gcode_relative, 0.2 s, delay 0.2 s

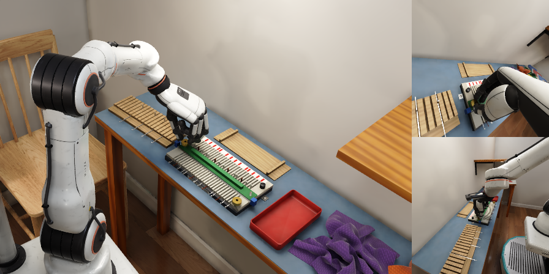R 514 186 69, 0 1 -100, 73 -68 0, 10, tips 21 52 176, 34 82 178, 9 85 179, -14 57 94, -30 56 84. Base. Camera -181 -648 936, 53 57 -62, 77 -63 8

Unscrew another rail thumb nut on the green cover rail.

G91 G1 X0.9 Y0.3 Z-0.6 A-0.1 B-0.2 C-24.5 S8.5
